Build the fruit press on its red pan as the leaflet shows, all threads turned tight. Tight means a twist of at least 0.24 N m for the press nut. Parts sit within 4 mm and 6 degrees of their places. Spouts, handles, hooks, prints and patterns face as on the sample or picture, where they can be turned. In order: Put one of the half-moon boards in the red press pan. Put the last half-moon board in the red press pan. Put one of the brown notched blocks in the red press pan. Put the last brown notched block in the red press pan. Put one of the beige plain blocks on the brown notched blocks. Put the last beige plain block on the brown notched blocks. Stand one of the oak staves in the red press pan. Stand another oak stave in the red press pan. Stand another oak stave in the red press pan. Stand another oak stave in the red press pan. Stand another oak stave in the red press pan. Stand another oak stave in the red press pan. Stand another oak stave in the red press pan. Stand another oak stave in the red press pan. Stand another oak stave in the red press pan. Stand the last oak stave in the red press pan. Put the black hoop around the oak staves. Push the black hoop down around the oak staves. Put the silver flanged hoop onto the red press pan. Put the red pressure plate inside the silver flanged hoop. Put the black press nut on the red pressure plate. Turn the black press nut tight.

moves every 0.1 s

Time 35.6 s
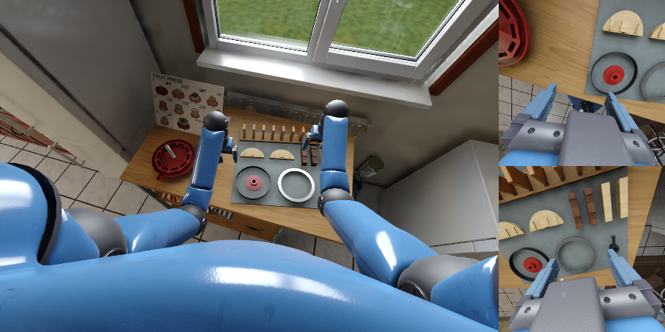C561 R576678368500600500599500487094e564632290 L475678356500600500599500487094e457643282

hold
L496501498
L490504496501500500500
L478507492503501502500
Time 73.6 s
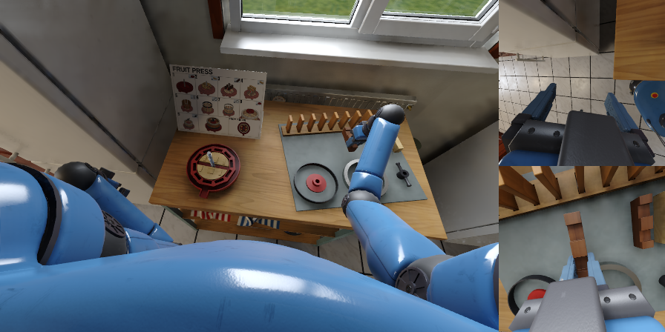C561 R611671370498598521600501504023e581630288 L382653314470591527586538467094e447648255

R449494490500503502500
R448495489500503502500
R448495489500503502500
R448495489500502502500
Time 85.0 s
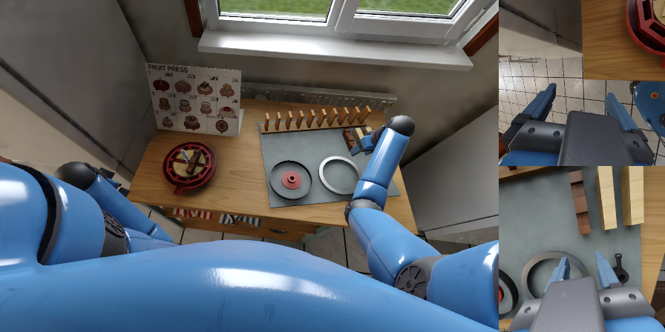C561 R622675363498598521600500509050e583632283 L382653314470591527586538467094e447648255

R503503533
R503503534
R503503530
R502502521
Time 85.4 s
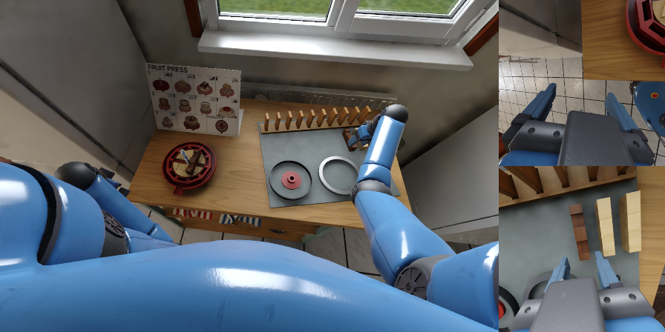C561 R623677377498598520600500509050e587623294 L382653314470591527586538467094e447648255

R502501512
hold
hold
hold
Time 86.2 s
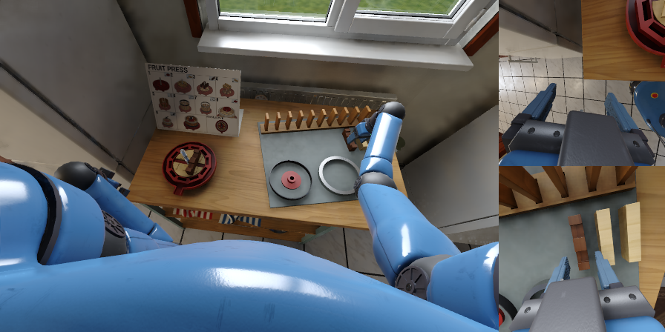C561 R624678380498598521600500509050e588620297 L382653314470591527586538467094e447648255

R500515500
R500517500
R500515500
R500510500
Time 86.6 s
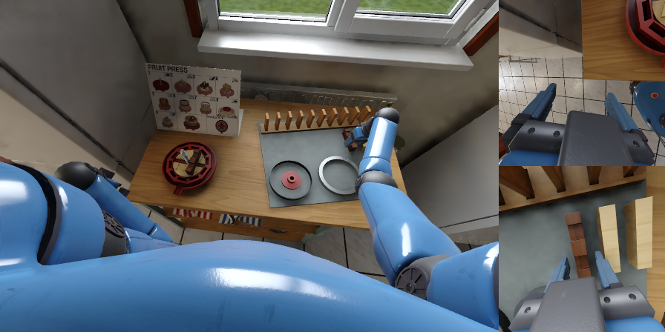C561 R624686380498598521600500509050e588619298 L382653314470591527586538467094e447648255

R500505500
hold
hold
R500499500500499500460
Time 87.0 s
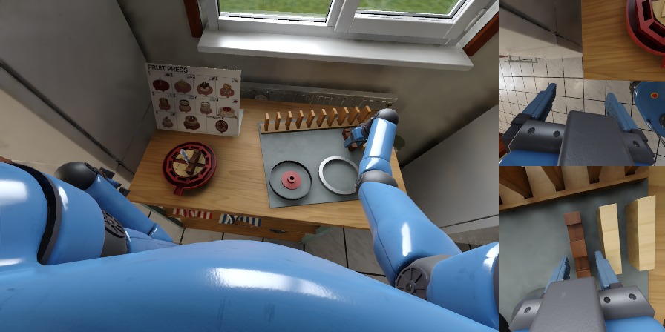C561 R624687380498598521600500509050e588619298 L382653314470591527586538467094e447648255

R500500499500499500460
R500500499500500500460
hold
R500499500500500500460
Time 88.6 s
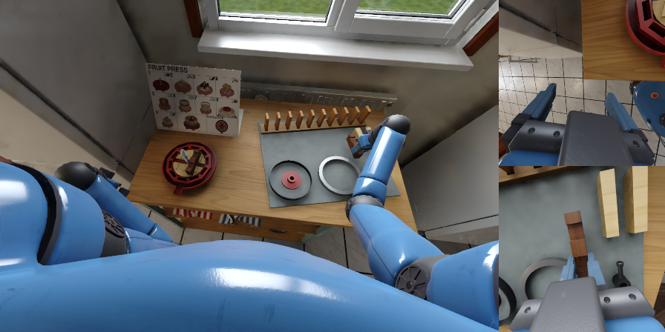C561 R622678365498598521600500510023e583631284 L382653314470591527586538467094e447648255

hold
hold
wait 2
B500503500
B500512500
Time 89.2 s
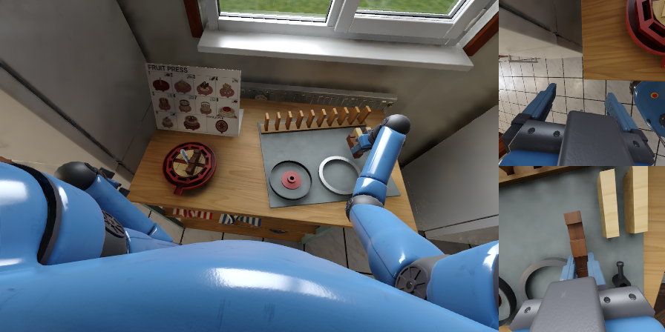C561 R621678365498598521600500510023e583631285 L382653314470591527586538467094e446648255

B500525500
B500538500
B500548500
B500553500
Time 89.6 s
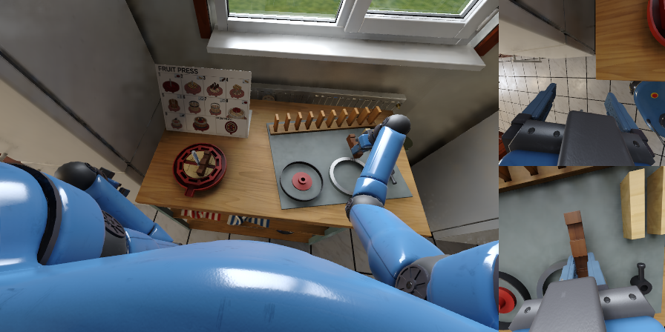C561 R621678365498598521600500510023e582631285 L382653314470591527586538467094e446648255

B500553500
B500549500
R503501499 B500543500
B500533500
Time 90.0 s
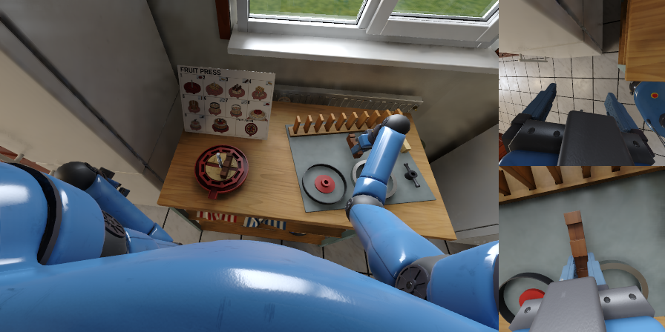C561 R622678365498598521600500510023e584631284 L383654314470592527587538467094e447648255

B500522500
B500509500
hold
hold
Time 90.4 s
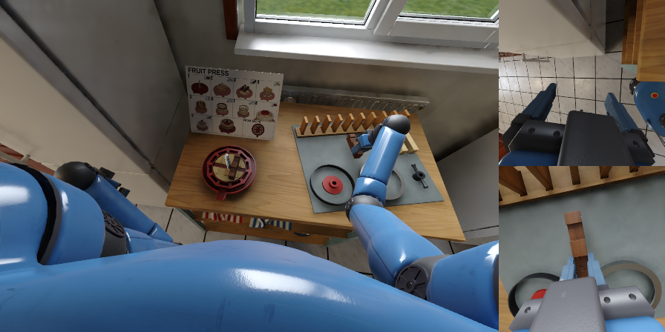C561 R622678365498598521600500510023e584631284 L383654314471592527587538467094e448648255

hold
hold
hold
hold
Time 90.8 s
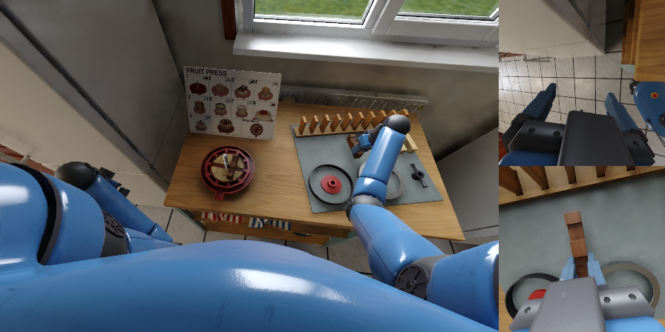C561 R622678365498598521600500510023e583631284 L382653314470591527586538467094e447648255

hold
hold
hold
R494494498
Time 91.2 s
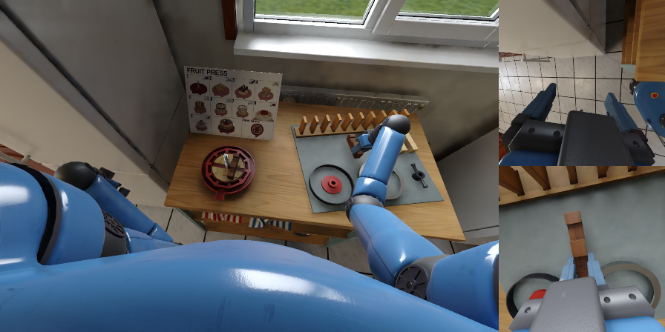C561 R622678365498598521600500510023e583631284 L382653314470591527586538467094e446648255

R485488497
R472480499
R462475501
R456474503
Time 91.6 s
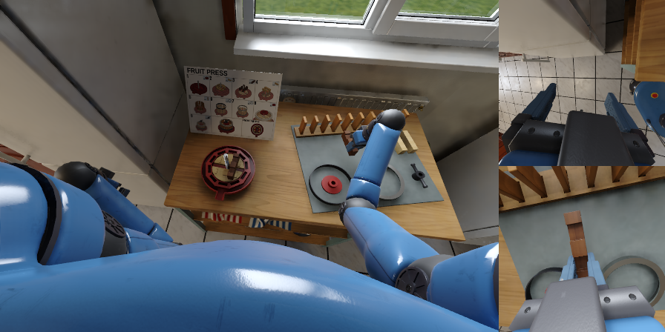C561 R611670365498598521600500510023e578634283 L382653314470591527586538467094e447648255

R453475504
R452477504501500500500
R451478505502500500500
R451480505503501500500
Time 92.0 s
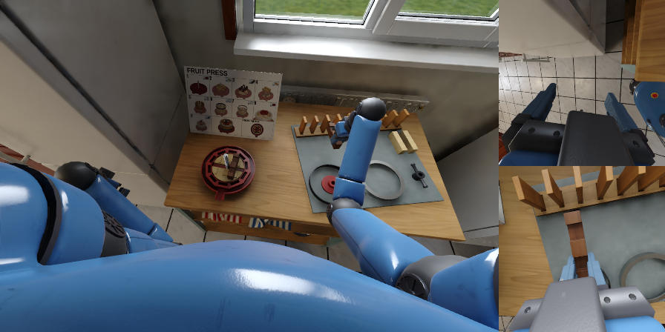C561 R589660367499597522600499509023e570635284 L382653314470591527586538467094e447648255

R450481504504502499500
R450483503505502499500
R450484503505503499500
R449485502505504499500
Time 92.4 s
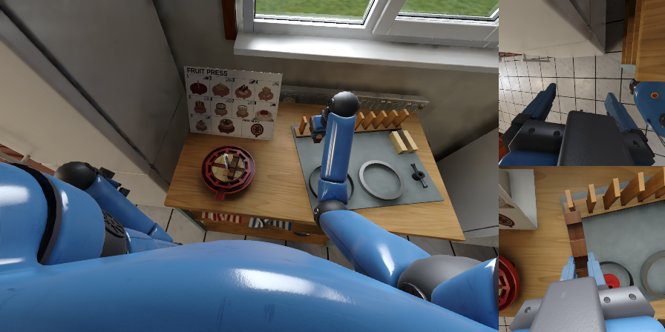C561 R567652369502596529600496505023e560637283 L382653314470591527586538467094e447648255

R448486502505503500500
R448488501504503501500
R448489500503504501500
R448490499503504501500
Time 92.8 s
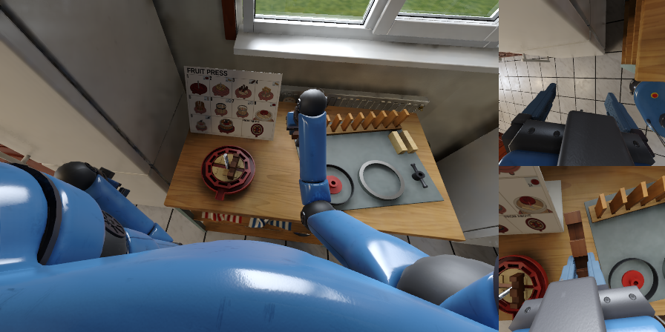C561 R544647369504594535600496499023e551636283 L382653314470591527586538467094e447648255

R448491498502503501500
R448492497502503501500
R447493496501503501500
R447495494500503501500
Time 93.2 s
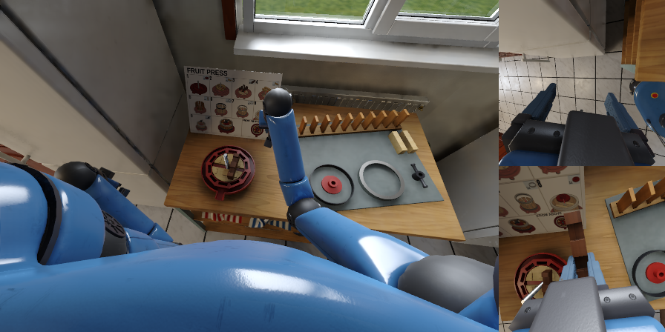C561 R521643368505593537600497494023e540634284 L382653314470591527586538467094e447648255

R447497493500503501500
R448499492499504501500
R448500491498504501500
R449503489498503500500
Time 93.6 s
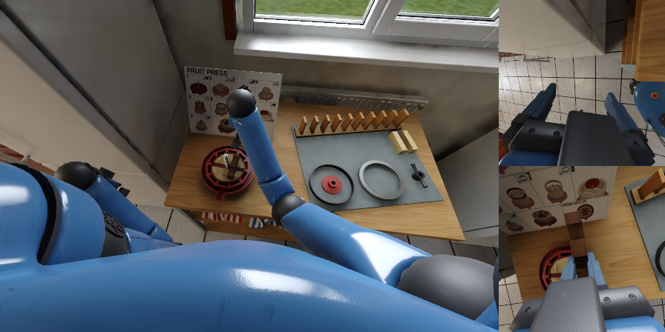C561 R497643365506593535599498488023e528630286 L382653314470591527586538467094e447648255

R449506487497503500500
R451510484496503499500
R454514481495503498500
R460522476494503496500
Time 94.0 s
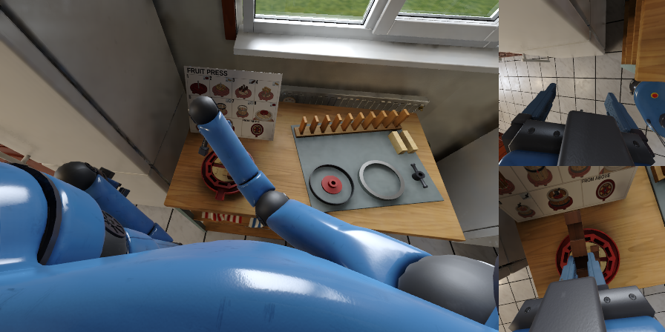C561 R475648358510595529598495483023e517624285 L382653314470591527586538467094e447648255

R469529473493503495500
R485535472493503495500
R500538473494503495500
R510536478
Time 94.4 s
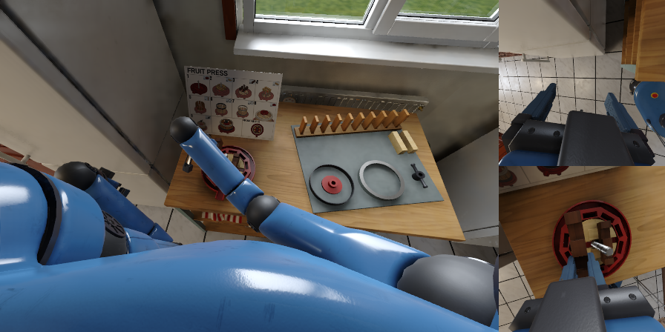C561 R468663346520596518597484479023e513624281 L382653314470591527587538467094e447648255

R513530486499501499500
R509522493499500499500
R503515498
R500508500
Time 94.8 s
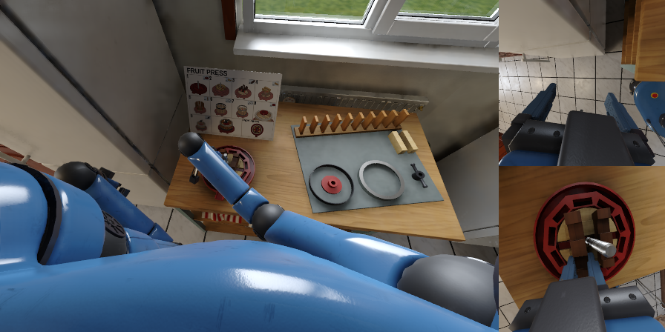C561 R471673342521596517596483479023e516629278 L382653314470591527586538467094e446648255

R500502500
hold
hold
hold
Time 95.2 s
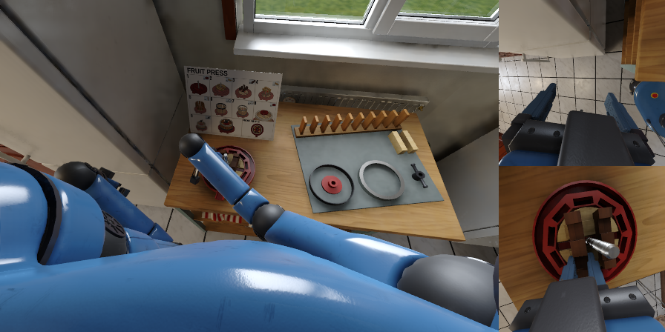C561 R471674342521596517596483479023e516629277 L382653314470591527586538467094e447648255

hold
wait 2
R500502500
R500504501500501499500
R500504501
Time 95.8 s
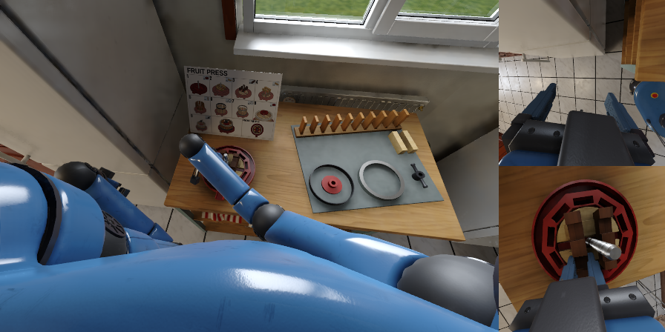C561 R471675342522596517596482479023e516629278 L382653314470591527586538467094e447648255

R499503500
R498502500
R498500500
R499501500501500505500
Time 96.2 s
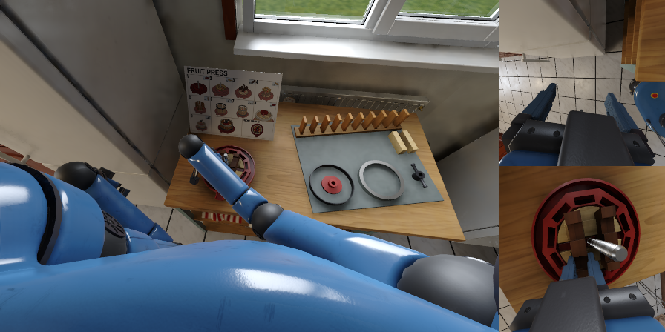C561 R471676342522596517596482478023e515628278 L382653314470591527586538467094e447648255

R501502500502500509500
R503502500502500510500
R503501500502500510500
R502502499502500506500
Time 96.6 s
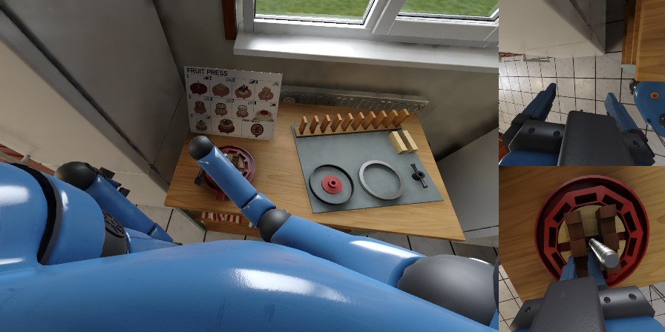C561 R471677342508598519598497478023e522633275 L382653314470591527586538467094e447648255

R501502499501500502500
hold
hold
R500501500500500500511
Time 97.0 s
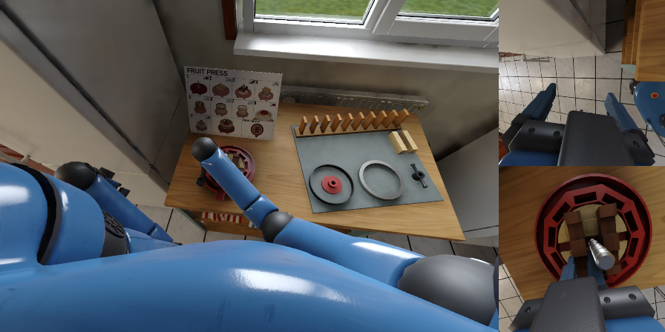C561 R471677342506598520598499478023e523634274 L382653314470591527586538467094e447648255

hold
hold
R500500500
R500496500
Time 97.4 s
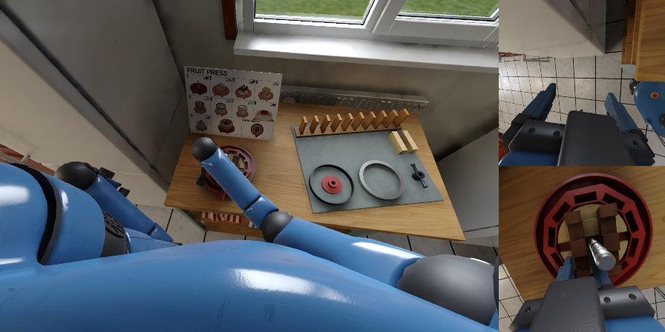C561 R471677342506598520598499478034e523634274 L382653314470591527586538467094e447648255

R500489500
R500482500
R500477499501500501500
R501471497502500502516
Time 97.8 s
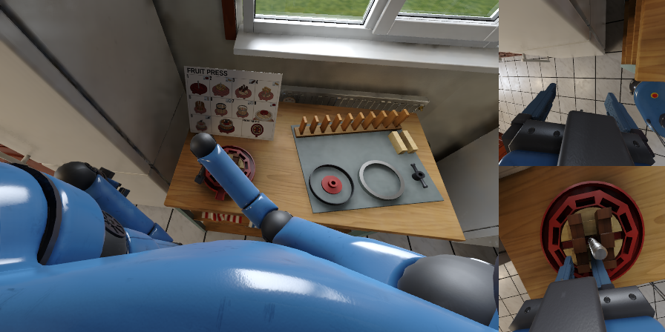C561 R471670342505598521598500478034e522634274 L382653314470591527586538467094e447648255

R502464493504500503500
R501464493505500504500
R499469498503500503500
R498479504501500501500
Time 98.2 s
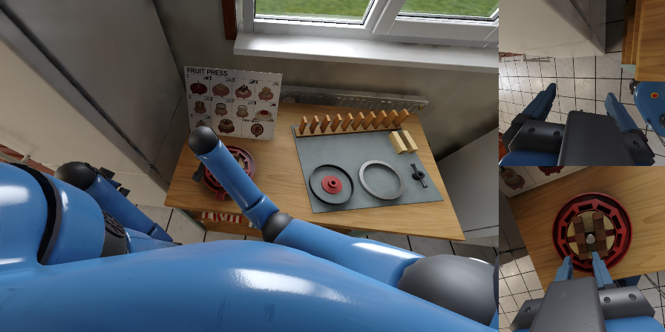C561 R471655340500596527597506478046e522634274 L382653314470591527586538467094e447648255

R498490508
R498497508
hold
hold
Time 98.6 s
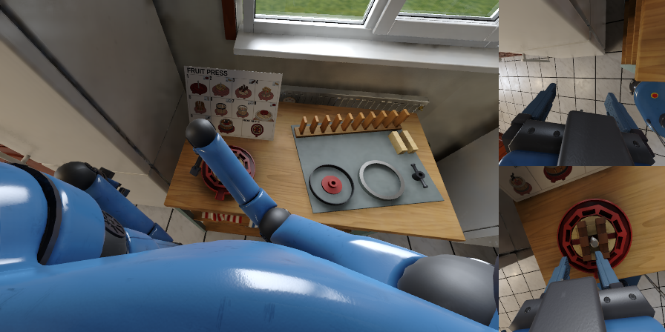C561 R471653343500596526597506478050e521632276 L382653314470591527586538467094e447648255

hold
hold
hold
B500494500
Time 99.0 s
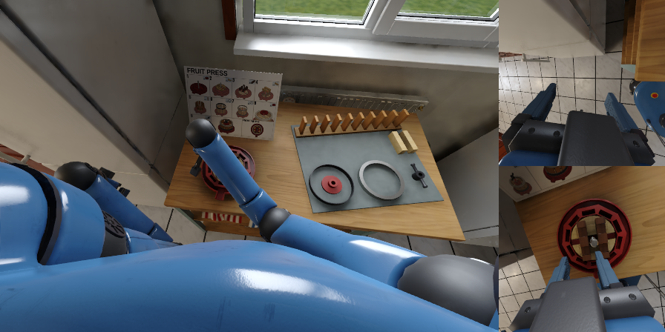C561 R471653343500596527597506478050e521632276 L382653314470591527586538467094e447648255

B500482500
B500469500
B500457501
B500448501
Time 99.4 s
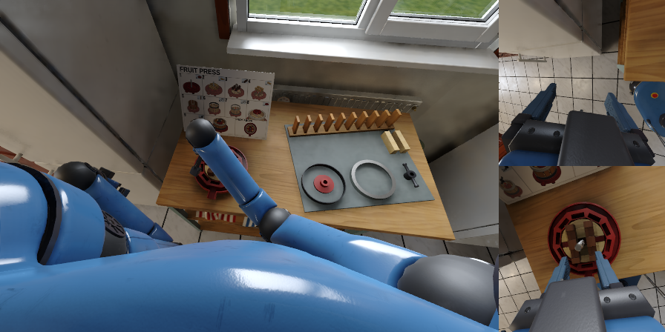C561 R472653343501596527597505478050e522632276 L383654314471592527587537467094e448648255

B500443500
B500440500
B500440500
B500443501
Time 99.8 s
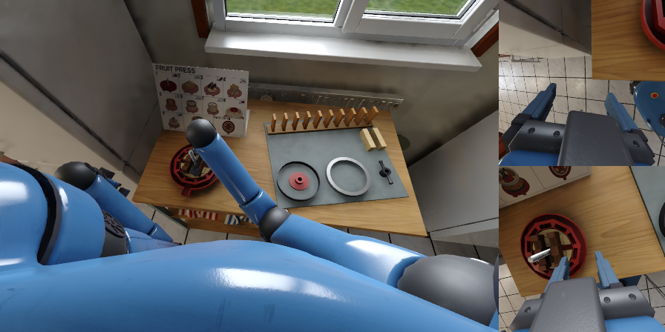C561 R471653343500596527597506478050e521632276 L382653314470591527586538467094e447648255

B500449500
B500456500
B500466500
B500478500
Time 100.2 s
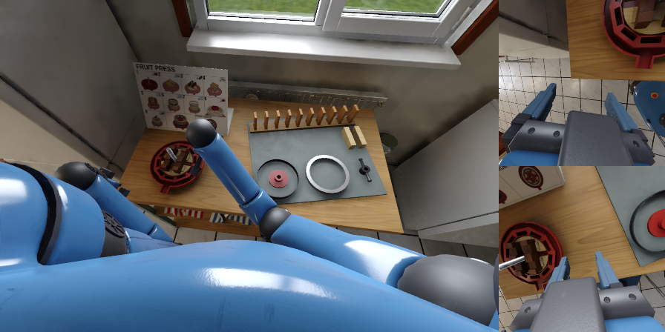C561 R470653343499596527597506478050e519632276 L382653314470591527586538467094e445648255

B500490500
hold
hold
hold
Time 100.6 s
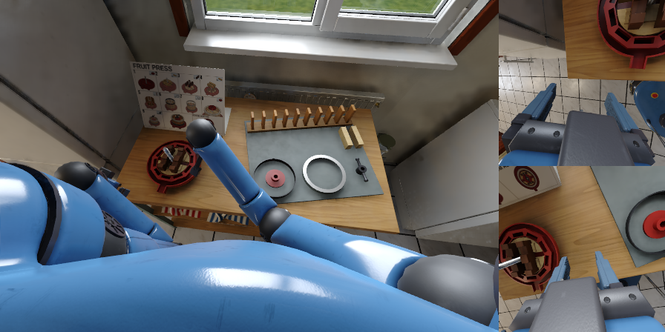C561 R471653343500596527597506478050e521632276 L382653314470591527587538467094e447648255

hold
R503499500
hold
hold
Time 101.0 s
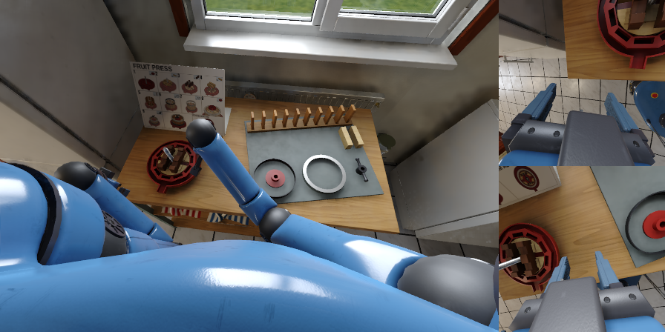C561 R471653343500596527597506478050e520632276 L382653314470591527586538467094e446648255

hold
hold
R507502502
R518504505
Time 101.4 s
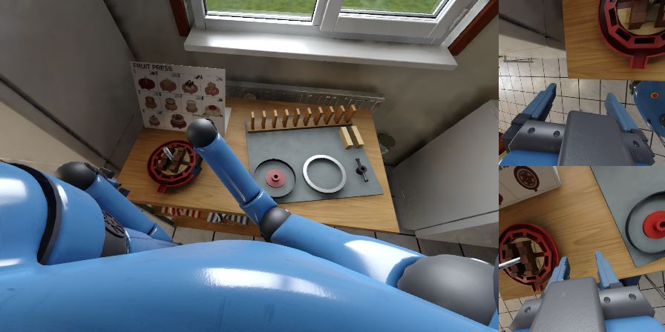C561 R472653343500596527597506478050e522632276 L382653314470591527587538467094e447648255

R531507508500499500500
R541509511500498500500
R547511513499497500500
R549511513499497499500
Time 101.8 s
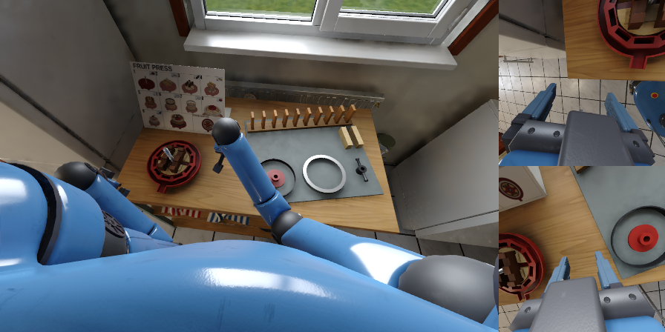C561 R489657348499597526598506481050e531637275 L382653314470591527586538467094e447648255

R550510513499497499500
R550508513500497499500
R550508513500497499500
R550508514499496499500
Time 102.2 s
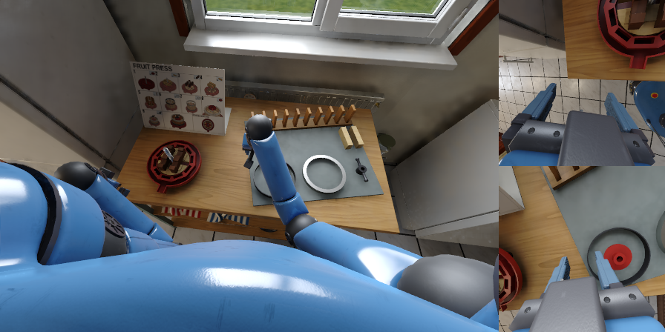C561 R511661354499597525599505486050e541640273 L382653314470591527586538467094e447648255

R550508514499496499500
R550508513499497499500
R549508513500497499500
R549507514500497499500
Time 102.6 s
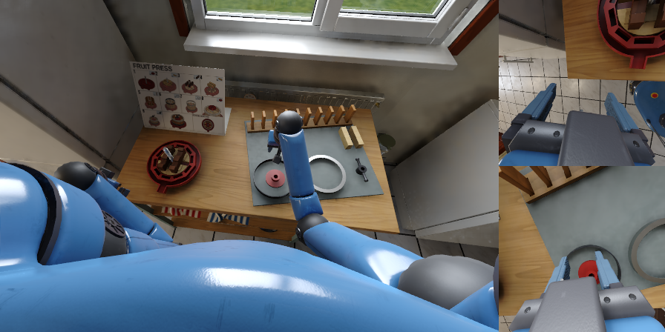C561 R533665360498597524600504492050e549641274 L382653314470591527586538467094e447648255

R550507514499496499500
R550507514499496499500
R550507514500497499500
R550506514500497498500
